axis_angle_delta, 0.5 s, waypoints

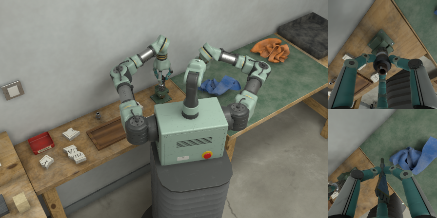R 572 -192 177, 46 3 -89, -66 -65 -37, 7, tips 0 -11 146, 10 6 146, -10 6 146. L 561 19 158, 0 0 -100, 14 -99 0, 35, tips 0 25 146, 23 -12 146, -22 -13 146. Base. Camera -965 295 1478, 69 -13 -71, -18 -98 0

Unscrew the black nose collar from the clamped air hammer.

right position: 0.0 0.0 0.1; gripper: 0.0; thumb: 0.0 1.1 -0.6; index: -1.5 -0.9 -0.9; middle: 1.5 -0.9 -0.9
left position: 0.0 0.0 0.2; rotation: 0.00 0.00 1.00 71.7; gripper: 2.0; thumb: 0.0 -2.3 -1.1; index: -3.0 1.6 -1.7; middle: 2.8 1.7 -1.7
base: 0.0 0.0 0.0
